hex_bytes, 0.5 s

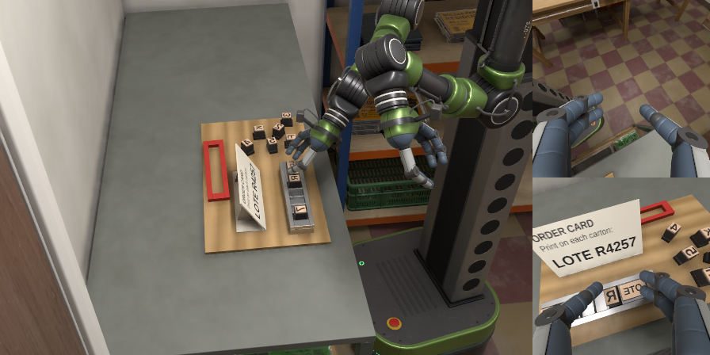R 48 1018 1171, -63 78 5, 12 3 99, 50, tips 0 -34 145, 12 33 146, -12 33 147. L 302 795 882, 58 78 -23, -42 5 -91, 50, tips 0 34 145, 12 -33 147, -12 -32 147. Base. Camera 1116, -1 68 74, 100 2 0

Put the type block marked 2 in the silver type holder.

922D7C94F6267E4A5A9B18008008008008008008008008008008008008008008009AE800800800800800800800800800800800800
